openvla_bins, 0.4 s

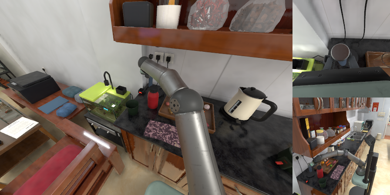R 36 -178 785, 21 9 97, 96 20 -22, 35. Base. Head 26 40. Camera 589, 0 -77 -64

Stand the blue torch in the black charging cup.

80 130 178 129 82 91 0 128 128 128 128 128
